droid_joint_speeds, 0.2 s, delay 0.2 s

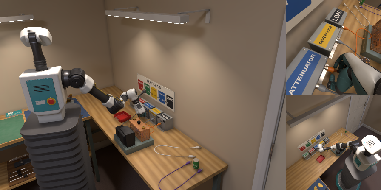R joints 11 38 66 17 -87 156, 357 -613 42, 44 -15 -89, -87 -32 -38, 11, tips 18 28 106, 17 66 108, 6 44 74, -10 41 65, -21 39 60. Torso joints 458. Base. Camera -1323 -402 997, 90 -12 -41, -16 -99 -6

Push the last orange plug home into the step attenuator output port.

[0.03, -0.03, -0.02, -0.06, -0.03, -0.01, 0.88, 0.000, 0.000, 0.000, 0.000, 0.000, 0.000, 0.000, 0.000, 0.000, 0.000, -0.005, 0.005, 0.000, 0.000, 0.000, 0.000, 0.000, 0.000, 0.00]
